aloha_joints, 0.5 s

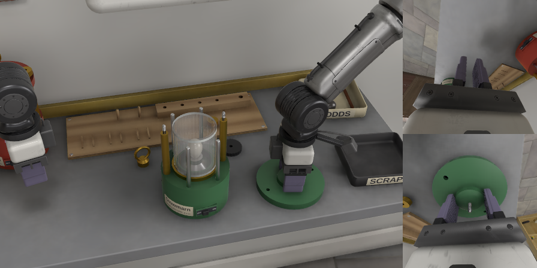R joints 34 35 -121 96 17 -51 27, 152 -194 19, 0 1 -100, -98 20 0, 54. L joints 11 62 -84 119 18 -60 0, 151 290 131, 1 0 -100, 98 21 1, 16. Torso joints 644. Base. Camera -558 140 786, 74 -16 -65, -21 -98 0
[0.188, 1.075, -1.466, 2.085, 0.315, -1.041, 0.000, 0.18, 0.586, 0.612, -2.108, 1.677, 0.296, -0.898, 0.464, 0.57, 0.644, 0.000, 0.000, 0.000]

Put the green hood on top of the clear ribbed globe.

[0.188, 1.075, -1.466, 2.087, 0.316, -1.042, 0.000, 0.18, 0.698, 0.703, -2.112, 1.946, 0.344, -1.054, 0.474, 0.49, 0.643, 0.000, 0.000, 0.000]
